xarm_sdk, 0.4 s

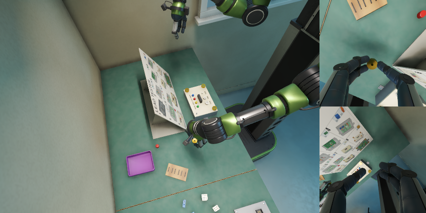R 393 -331 347, 0 0 -100, -74 -68 0, 29, tips 0 -24 145, 12 23 146, -12 23 147. L 521 108 89, 0 1 -100, 34 -94 0, 17, tips 0 18 146, 12 -16 147, -12 -16 146. Base. Camera 724 365 926, -13 -51 -85, -92 38 -9
right.set_servo_cartesian([392.9, -330.8, 347.3, 179.9, 0.2, -47.5])
right.set_gripper_position(199)
right.move_thumb(0.0, -23.9, 145.4)
right.move_index(11.5, 22.7, 146.5)
right.move_middle(-11.5, 22.6, 146.6)
left.set_servo_cartesian([520.7, 107.8, 89.5, -179.7, -0.4, 20.2])
left.set_gripper_position(114)
left.move_thumb(0.0, 18.0, 145.5)
left.move_index(11.5, -15.8, 146.9)
left.move_middle(-11.5, -16.4, 146.4)
base.move(0.0, 0.0, 0.0)

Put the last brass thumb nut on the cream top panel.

right.set_servo_cartesian([393.1, -331.5, 347.1, 179.9, 0.2, -47.5])
right.set_gripper_position(198)
right.move_thumb(0.0, -24.3, 145.9)
right.move_index(11.5, 22.6, 147.0)
right.move_middle(-11.5, 22.3, 146.5)
left.set_servo_cartesian([456.1, 3.4, 107.0, -179.2, -0.6, 29.3])
left.set_gripper_position(16)
left.move_thumb(0.0, 14.3, 143.8)
left.move_index(11.5, -12.1, 145.6)
left.move_middle(-11.5, -13.6, 145.4)
base.move(-0.2, 0.0, 0.0)
